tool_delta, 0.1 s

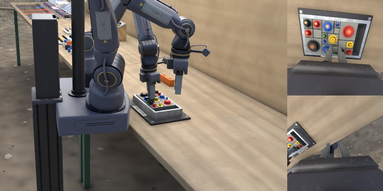R 146 451 1279, 0 100 0, -3 0 -100, 33. L 66 602 1603, 12 99 6, 43 0 -90, 18. Base. Camera 1534, 2 35 94, 100 -5 0

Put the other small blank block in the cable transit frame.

R500500500 L500499503500500499515 B500500500
